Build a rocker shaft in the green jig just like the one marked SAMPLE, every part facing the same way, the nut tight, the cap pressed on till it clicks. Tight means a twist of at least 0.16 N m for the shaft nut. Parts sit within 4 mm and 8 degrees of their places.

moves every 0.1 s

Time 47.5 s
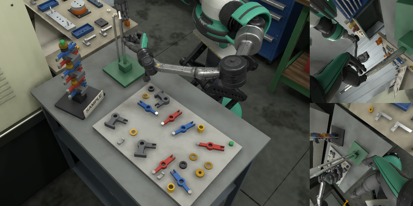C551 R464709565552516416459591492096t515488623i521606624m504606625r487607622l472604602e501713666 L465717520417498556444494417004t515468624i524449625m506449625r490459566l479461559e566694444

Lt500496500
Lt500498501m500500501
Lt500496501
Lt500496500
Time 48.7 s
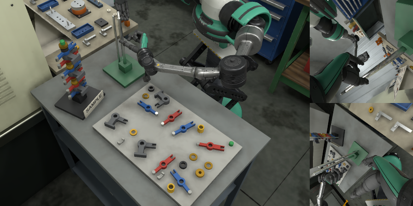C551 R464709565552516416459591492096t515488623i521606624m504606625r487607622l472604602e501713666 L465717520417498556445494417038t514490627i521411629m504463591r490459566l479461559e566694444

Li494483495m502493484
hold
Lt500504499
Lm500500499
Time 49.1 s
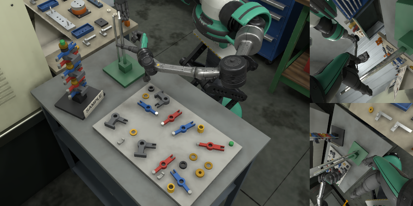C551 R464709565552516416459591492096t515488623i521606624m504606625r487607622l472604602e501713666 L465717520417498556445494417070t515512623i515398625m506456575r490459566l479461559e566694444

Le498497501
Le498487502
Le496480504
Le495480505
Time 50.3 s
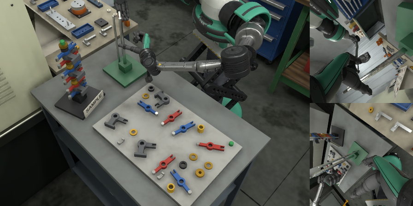C551 R464709565552516416459591492096t515488623i521606624m504606625r487607622l472604602e501713666 L468715518417498555445494417063t515508624i515404627m506457574r490459566l479461559e568683444

L525493484500499499500t500487500i500506499e527493491
Re500499500 L523496485501493493500t500490500i500507499e533492492
L519501488502485486500t500489500i500511500
L513506492502479482500t500488500i500511500e537500492
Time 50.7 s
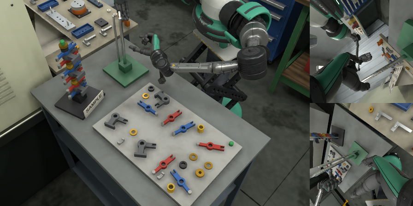C551 R464709565552516416459591492096t515488623i521606624m504606625r487607622l472604602e501713666 L477715511411505546454500411043t515493625i515415626m506457574r490459566l479461559e582681441

L509507495502477480500t500495500i500503500e531500495
L507508496503477479500t501484498i501514498m500500498r500500498l500500498e523497498
L506509496503476479500t500499500i500502500m500499500r500500501l500500501e517490501
L505508495502476479500t499500500i500502500m500500501r500500501l500500501e511486503
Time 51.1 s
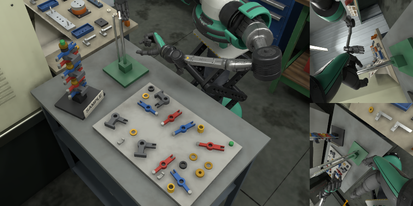C551 R464709565552516416459591492096t515488623i521606624m504606625r487607622l472604602e501713666 L480719508406531515488512402023t516480624i516427625m506456573r490460565l478461558e592679440

L505509495502476479500t499504501i499495501m500500501
L504507495502476479500t500501500
L504509496502476479500e493482506
L503509496502476479500e488482507
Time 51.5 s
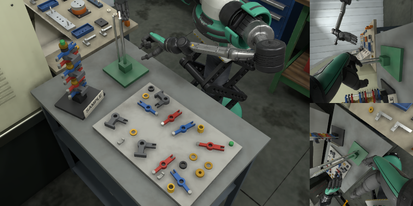C551 R464709565552516416459591492096t515488623i521606624m504606625r487607622l472604602e501713666 L482724505420558486526514405030t515484624i515423626m506456574r490459566l478461560e592673442

L503509495503476479500
L502509494504475480500
L502510493507475481500
L503511492510475484500
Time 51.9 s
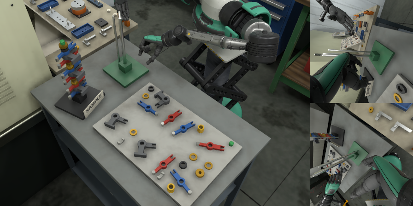C551 R464709565552516416459591492096t515488623i521606624m504606625r487607622l472604602e501713666 L485729502449580468561507421030t515484624i515422626m506456574r490459566l478461560e585666445

L503511491513475487500e490496504
L504511491516475490500
L504510491518475493500
L504511490520476496500
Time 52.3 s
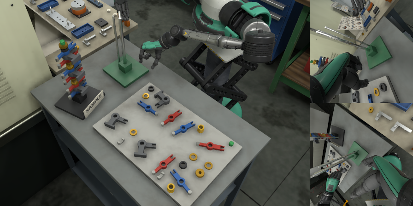C551 R464709565552516416459591492096t515488623i521606624m504606625r487607622l472604602e501713666 L487734498473593474586510450030t515484624i515422626m506456574r490459566l478461560e583667445

L505511489520476498500
L506511489521476498500
L505511490521476499500
L505511490521476499500e511515494
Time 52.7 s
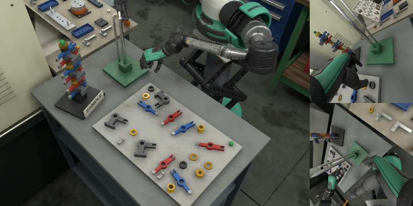C551 R464709565552516416459591492096t515488623i521606624m504606625r487607622l472604602e501713666 L489739495482598495598518487030t515484624i515422626m506456574r490459566l478461560e587676441

L506512490520476499500
L506512490520476499500
L506513490521476499500
L506512490521476499500
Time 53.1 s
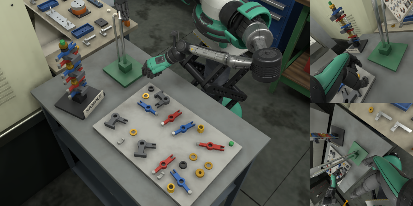C551 R464709565552516416459591492096t515488623i521606624m504606625r487607622l472604602e501713666 L492744491480596519595514526030t515484624i515422626m506456574r490459566l478461560e592683439

L507512490520476498500
L506511491518479498500
L505509493515483499500
L503505496509489500500
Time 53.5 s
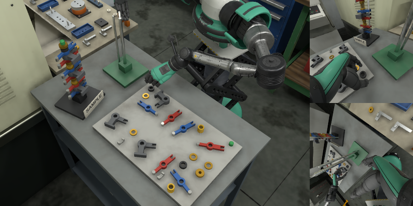C551 R464709565552516416459591492096t515488623i521606624m504606625r487607622l472604602e501713666 L494748488475590535584503553030t515484624i515422626m506456574r490459566l478461560e597689438

hold
hold
hold
hold
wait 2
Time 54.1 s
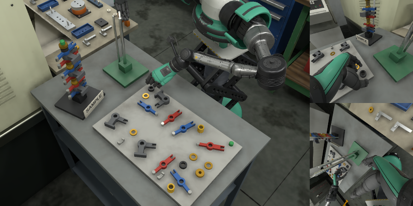C551 R464709565552516416459591492096t515488623i521606624m504606625r487607622l472604602e501713666 L494749488472588538581500559030t515484624i515422626m506456574r490459566l478461560e598690438

L496507496e496497500
L492515493500501500500e493501500
L493519494e492506500
L496519496e495506499
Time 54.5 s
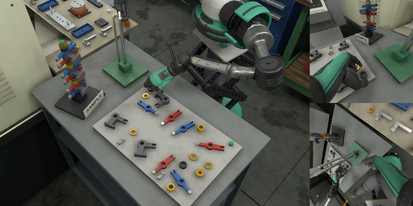C551 R464708565552516416459591492096t515488623i521606624m504606625r487607622l472604602e501712666 L492754486473588538581500558030t515484624i515422626m506456574r490459566l478461560e595690438

L499519498
L499514499
L500509500
hold
